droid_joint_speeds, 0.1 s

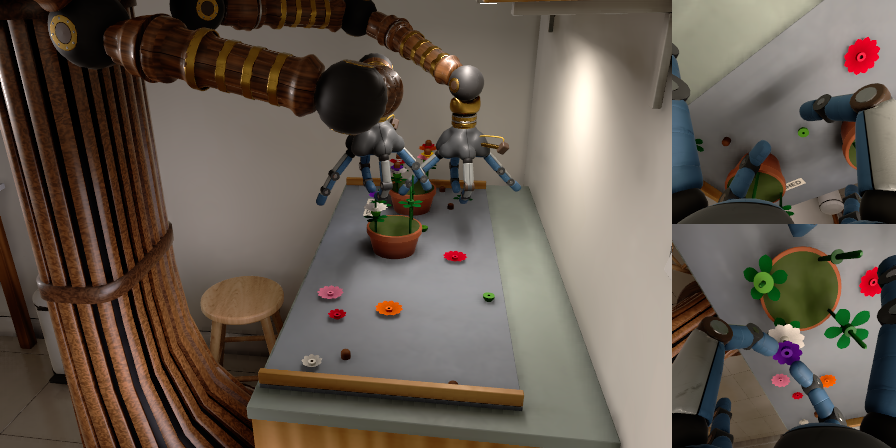R joints 14 78 -98 109 -104 87 -19, 519 105 1009, 0 0 -100, 42 -91 0, 27, tips 0 -23 163, 131 0 169, 0 24 163, -131 0 169. L joints 43 86 -108 91 -95 72 -30, 723 250 958, 0 0 -100, 18 -98 0, 57, tips 0 38 169, 144 0 159, 0 -38 169, -145 0 157. Torso joints 447. Base. Camera 631 -1174 1511, -15 90 -41, 99 15 -3

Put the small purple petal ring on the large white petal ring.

[0.00, -0.01, -0.02, -0.02, -0.02, -0.02, -0.01, 0.94, 0.000, 0.000, 0.000, 0.000, 0.000, 0.000, 0.000, 0.000, 0.000, 0.000, 0.000, 0.000, 0.00, 0.00, 0.00, 0.00, 0.00, 0.00, 0.00, 0.71, 0.000, 0.000, 0.000, 0.000, 0.000, 0.000, 0.000, 0.000, 0.000, 0.000, 0.000, 0.000, 0.000, 0.000, 0.000, 0.00]
